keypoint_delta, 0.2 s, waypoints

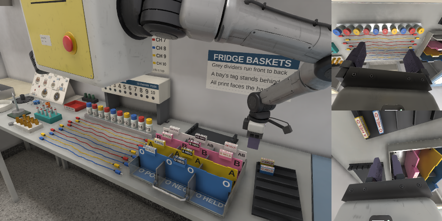R 334 469 717, -1 100 0, -47 -1 -88, 27. L -258 299 1138, 8 100 1, 75 -5 -65, 94. Base. Camera 609, -1 41 91, 100 1 0

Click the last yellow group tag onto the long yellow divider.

R546515512501500502504500501 L500500500 B500500500
